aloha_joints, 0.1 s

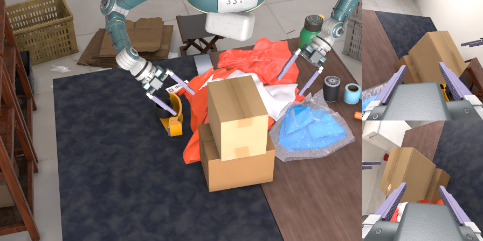R joints -49 37 21 124 86 -61 -16, 177 -197 367, 29 66 -70, 21 -75 -62, 80. L joints 21 86 -88 121 22 12 62, 190 166 367, 34 -72 -61, -39 -70 61, 80. Torso joints 804. Camera 1499 -408 1539, -72 11 -68, 21 98 -6
[0.361, 1.504, -1.530, 2.120, 0.382, 0.201, 1.075, 1.00, -0.861, 0.653, 0.367, 2.163, 1.498, -1.073, -0.280, 1.00, 0.804]

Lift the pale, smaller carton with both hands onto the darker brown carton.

done
